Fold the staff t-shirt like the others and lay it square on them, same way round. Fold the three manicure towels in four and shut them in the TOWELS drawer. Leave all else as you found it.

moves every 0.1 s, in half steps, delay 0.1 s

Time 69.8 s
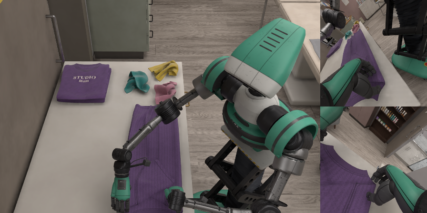C542 R465829462500600500499500400038t515521624i521573625m504573626r487574622l472576609e509782554 L519829461500600500499500400038t515479624i521426625m504427626r487426622l473424610e597793427

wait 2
R500500502 L500500500
R500502502 L500504500
R500506500 L500506500
R500506500 L500506502
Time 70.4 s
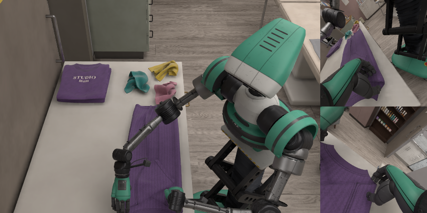C542 R465829462500600500499500400037t515521624i521573625m504573626r487574622l472576609e510783555 L519830461499600500499500400038t515479624i521426625m504427626r487426622l473424610e597793428

R500506500 L502506500
R500506500 L502506500
R502506500 L500506500
R502506500 L500506500
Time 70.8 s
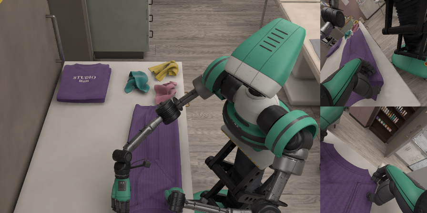C542 R465831462500600500499500400038t515520624i521573625m504573626r487574622l472576609e510783554 L519831461499600500499500400038t515479624i521426625m504427626r487426622l473424610e597793428

R500508500
Li500500501m500499500
hold
Rt500500501
Li501500500
R500506502t500503501i500497500m500496500r500496500l500496500 L500506500t500496500i500505500m500503500r500504500l500502500
R501506504t500505500i500495500m500495500r500495500l500494500 L500506502t500495500i500507500m500505500r500506500l500503500
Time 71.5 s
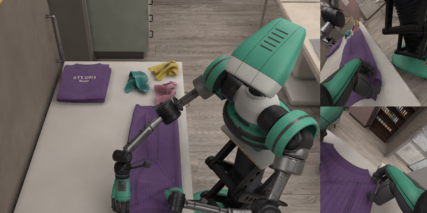C542 R465831462500600500499500400038t515520625i521573625m504573626r487574622l472576609e510783554 L519831461499600500499500400038t515480624i521427626m504427625r487426622l473424610e597793428

R500508506t500506500i500495500m500495500r500495500 L501506504t500495500
R500508508t500507500i500495500m500494500r500494500l500495500 L501506504t500496500i500507499m500505500r500506500l500504500
R500508508i500495500m500494500r500494500l500495500 L499506504t500496500i500507499m500504500r500506500l500504500
R500508506t500506500i500495500m500494500r500494500l500495500 L499506504t500496500i500507499m500504500r500506500l500504500
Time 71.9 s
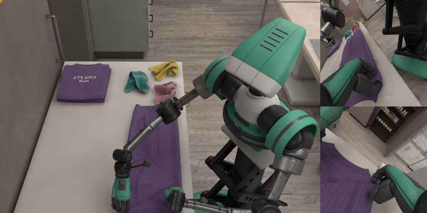C542 R465831463500600500499500400027t515525625i521567625m504567626r487568622l472569609e510783555 L519831462499600500499500400027t515474624i521432626m504433625r487433622l472427610e597793428

R500508506t501506500i500495500m500494500r500494500l501495500 L499506504t500496500i500505500m500504500r500506500l500505500
R500508508t500506500i500495500m500494500r500494500l501495500 L501506504t500496500i500505500m500504500r500506500l500505500
R500508508t500507500i500495500m500494500r500494500l500495500 L501506506t500496500i500505500m500504501r500506500l500506500
R500508508t500507500i500494500m500494500r500494500l500496500 L500506506t500495500i500505500m500504501r500506500l500506500
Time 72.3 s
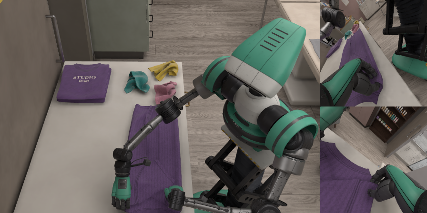C542 R465831465500600500499500400015t515531625i521561626m504560626r487560622l473563609e510783556 L519831463499600500499500400016t515470625i521439625m504438625r487440622l472434610e597794429

R500508508t501507499i500494499m500494499r500494500l500496500 L499506504t500495500i500505500m500504500r500506500l500506500
R500508506t501508499i500494500m500494499r500494500l500495500 L501508504t500495500i500505500m500505500r500506499l500506500
R498508507t501508499i500494500m500494499r500494500l500495500 L501508504t500494500i500505500m500504500r500506499l500506499
Rt501502499i500495500m500494499r500495500l500495500 L500506502t500494499i500505500m500504500r500505500l500506499
